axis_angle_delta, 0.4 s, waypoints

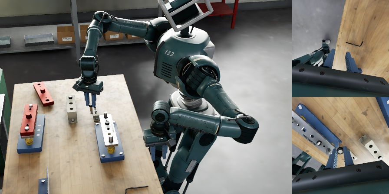R 468 11 163, 0 -1 -100, 80 -60 1, 19. L 297 429 168, -1 -1 -100, 99 -11 0, 32. Base. Camera 703 1416 1154, -28 -78 -56, -95 32 2

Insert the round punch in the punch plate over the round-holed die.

right position: -4.8 9.3 -0.2; rotation: 0.38 -0.16 0.91 0.9; gripper: 0.0
left position: 0.0 0.0 0.0
